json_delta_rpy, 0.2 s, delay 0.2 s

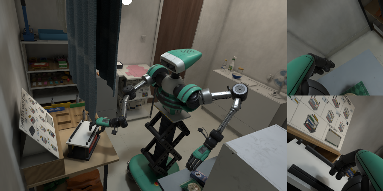R 634 -30 162, 38 -36 -85, 67 -53 52, 36, tips 15 21 124, 24 72 125, 6 72 126, -10 40 66, -22 39 59. L 171 482 151, -5 0 -100, -100 -1 5, 96, tips 15 12 123, 21 -106 124, 4 -106 125, -13 -107 122, -28 -104 102. Base. Camera 959 940 1014, -51 -72 -47, -84 52 13

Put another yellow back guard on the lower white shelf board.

{"right": {"position": {"x": -4.7, "y": -19.2, "z": 5.6}, "rotation": {"roll": 1.0, "pitch": -0.1, "yaw": -1.9}, "grip": 0.33, "thumb": {"thumb_x": 0.2, "thumb_y": 1.9, "thumb_z": 1.0}, "index": {"index_x": 0.0, "index_y": -2.6, "index_z": 0.0}, "middle": {"middle_x": 0.0, "middle_y": -3.9, "middle_z": 0.0}}}
